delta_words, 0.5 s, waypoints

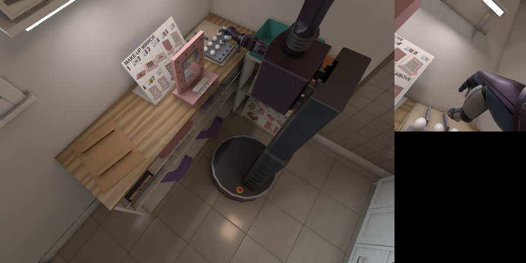R 114 854 1040, -69 61 39, -37 -76 53, 25, tips 13 13 104, 13 66 105, 5 36 63, -8 34 56, -18 33 50. Base. Camera 1817, -3 90 43, 100 4 0

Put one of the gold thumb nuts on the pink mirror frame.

R right 53 down 45 away 59 tipnear 21 cw 15 tipright 22 close 1t500500500i500500500m501500500r500500500l500500500 B500500500
